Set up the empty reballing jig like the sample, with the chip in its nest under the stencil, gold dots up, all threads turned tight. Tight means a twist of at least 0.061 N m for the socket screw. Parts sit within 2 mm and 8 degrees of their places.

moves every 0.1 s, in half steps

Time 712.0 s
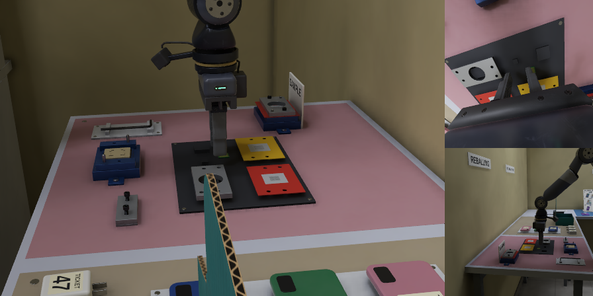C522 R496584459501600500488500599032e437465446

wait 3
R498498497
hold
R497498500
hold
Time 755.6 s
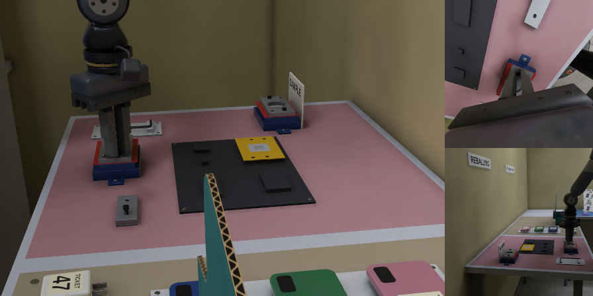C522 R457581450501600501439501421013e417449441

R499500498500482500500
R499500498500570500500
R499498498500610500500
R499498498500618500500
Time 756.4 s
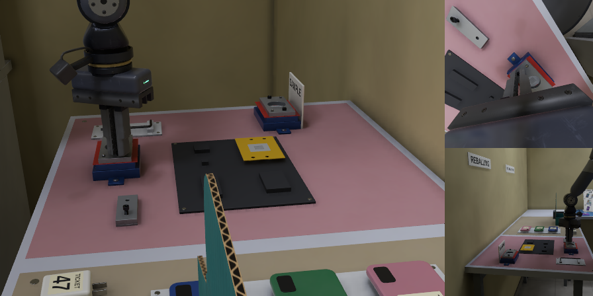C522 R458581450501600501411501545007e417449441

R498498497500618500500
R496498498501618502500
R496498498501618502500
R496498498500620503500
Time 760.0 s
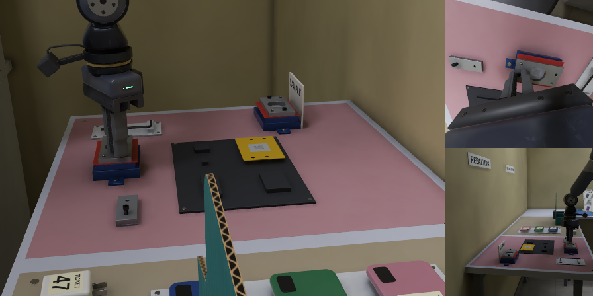C522 R457581450501600501435500576013e417449441

R500500500499382498500
R500500500499382498500
R499500498500384500500
R499498498500380500500
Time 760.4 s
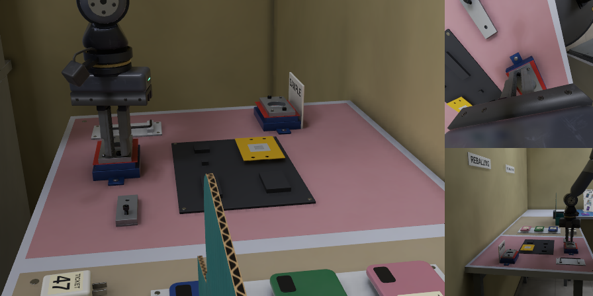C522 R457581450501600501400501496013e417449441

R500498500500382500500
R500500500500384500500
R499500498500382500500
R499498498499400498487
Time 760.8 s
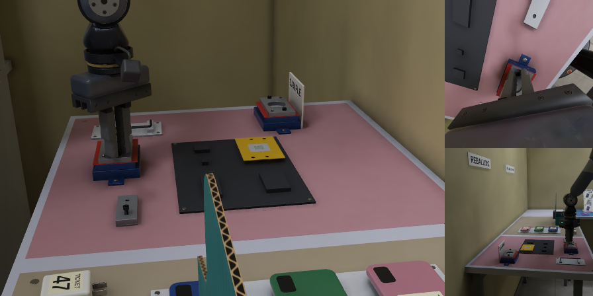C522 R457581450501600501439501421013e417449441

R499498498500480500500
R500500500502570499500
R499500498500612500500
R499500498500618500500
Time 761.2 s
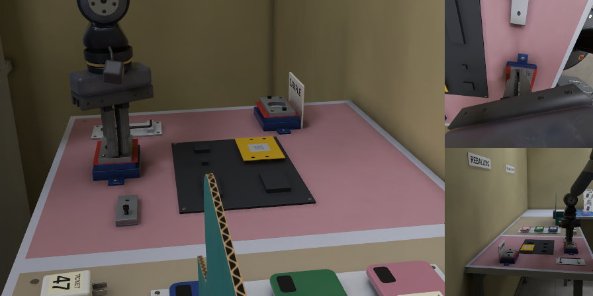C522 R457581450501600501409501459007e417449441

R497500500501618502500
R497500500501618502500
R497500500500618500500
R497500500500620500500
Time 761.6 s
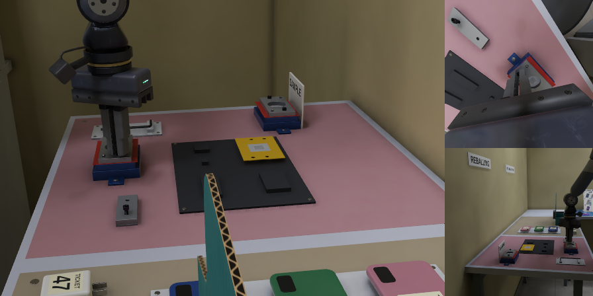C522 R457581450502600500411501546006e417449441

R497500500501618502500
R497500500501618502500
R497500500501618502500
R497500500501618502500
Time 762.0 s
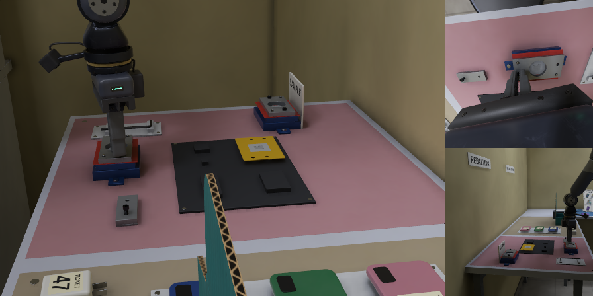C522 R457581450501600501480500598006e417449441

R497500500501618502500
R497500500500618500500
R497500500500616500500
R497500500501618502500
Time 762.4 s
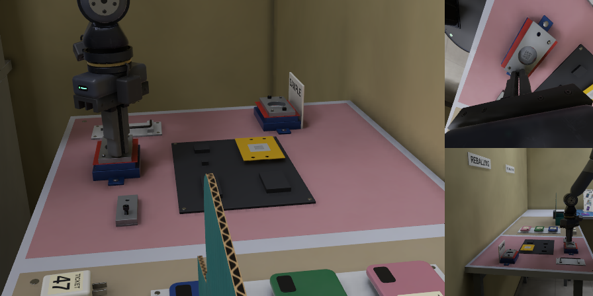C522 R457581450501600500564499577006e417449441

R497500500503616500500
R497500500502618499500
R497500500500618500500
R497500500501618502500
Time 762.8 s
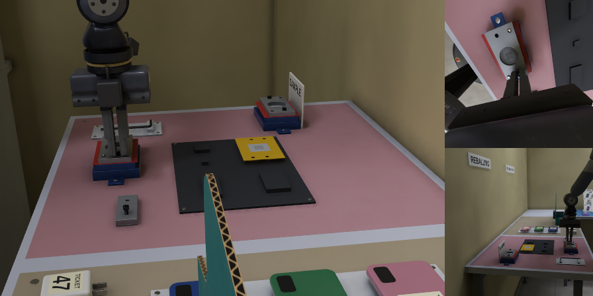C522 R457581450502600500600499498006e417449441

R497500500501616502500
R497500500501618502500
R497500500501618502500
R497500500501610502500
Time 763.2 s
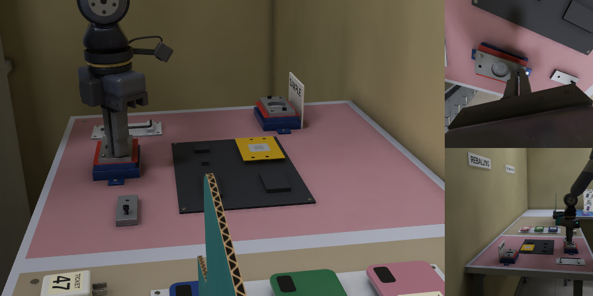C522 R457581450501600501562500421006e417449441

R497500500500568500500
hold
hold
hold
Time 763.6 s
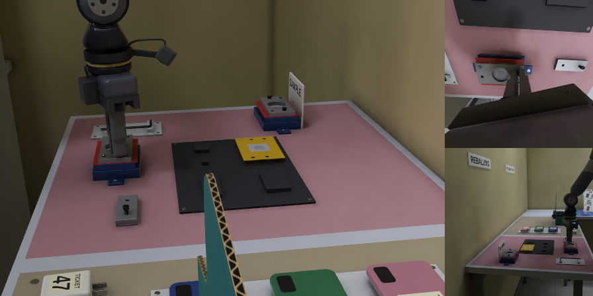C522 R457581450502600501545500410006e417449441

R497498500500450500510
R497498500500400500506
R499500498500384500500
R499500498500382500500
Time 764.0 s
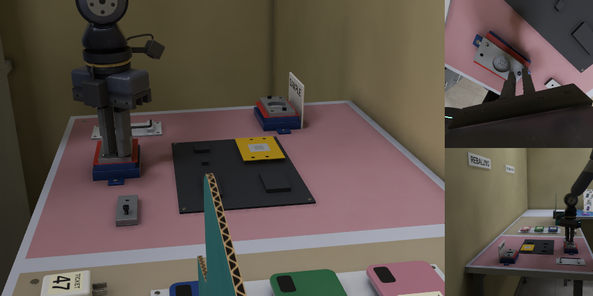C522 R457581450501600501592499461017e417449441

R500500500500382500500
R499500496500382500500
R500500497499382498500
R500498500499382498500
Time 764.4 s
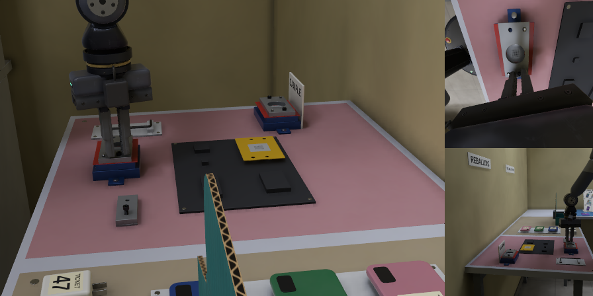C522 R457581450501600501588498547012e417449441

R500498500500382500500
R500500500500382500500
R499500498500380500500
R499500498500382500500
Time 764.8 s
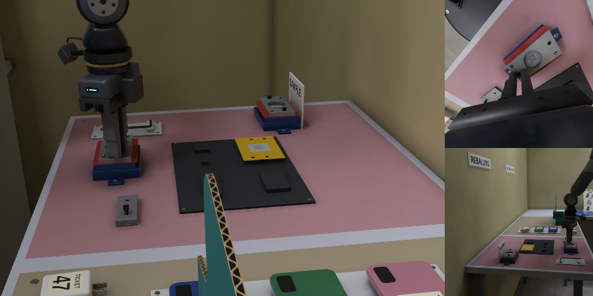C522 R457581450501600501529499596012e417449441

R500498500499382498500
R500498500499384498500
R499500498500382500500
R499500498500384500500
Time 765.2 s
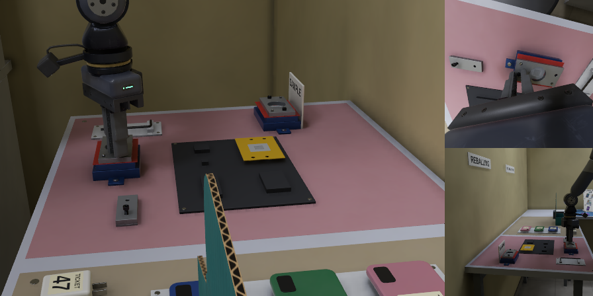C522 R457581450501600501435500576012e417449441

R500500500500384500500
R500500500500382500500
R499500498499380498500
R499498498499380498500
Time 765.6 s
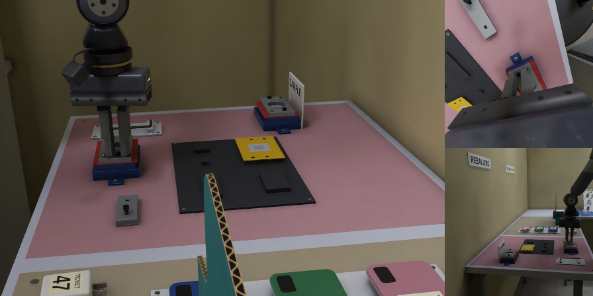C522 R457581450501600501400501496012e417449441

R500498500500380500500
R500500500500384500500
R499500498500384500500
R499500498500398500488
